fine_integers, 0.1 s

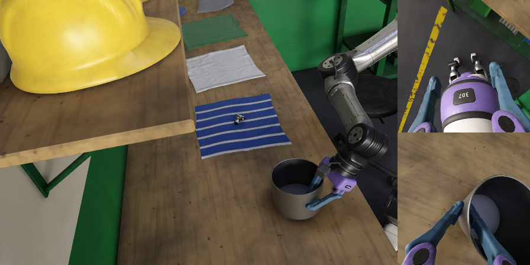R 676 -335 68, 52 -36 -77, -57 -82 0, 2. L 373 -55 303, 0 0 -100, 0 -100 0, 100. Camera 1193 -126 812, -51 -56 -65, -63 76 -16
67646,-33526,6789,26566,-8349,9536,179,37296,-5516,30281,31415,19,-3,10000

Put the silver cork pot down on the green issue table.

67589,-33530,6175,26484,-8301,9491,0,37274,-5503,30291,31413,18,-1,10000
